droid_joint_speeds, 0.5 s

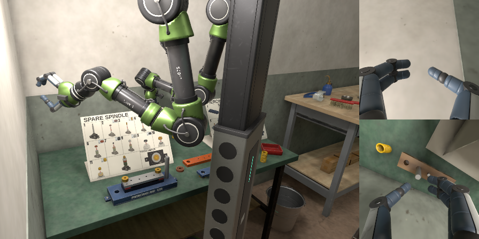R joints -3 4 98 -41 -100 -98, 487 -271 973, -1 0 -100, -4 100 0, 34, tips 0 -26 145, 12 25 146, -12 25 146. L joints 18 -20 139 1 -66 -1, 511 356 1235, 96 29 4, 4 2 -100, 32, tips 0 25 129, 12 -24 131, -12 -24 131. Torso joints 790. Base. Camera -348 861 1489, 46 -81 -37, -86 -51 4

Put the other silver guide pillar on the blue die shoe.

[0.00, 0.00, -0.08, 0.00, 0.05, 0.07, 0.73, 0.000, 0.000, 0.000, 0.000, 0.000, 0.000, 0.000, 0.000, 0.000, 0.00, 0.00, 0.00, 0.00, 0.00, 0.00, 0.75, 0.000, 0.000, 0.000, 0.000, 0.000, 0.000, 0.000, 0.000, 0.000, 0.000, 0.000, 0.000, 0.000]
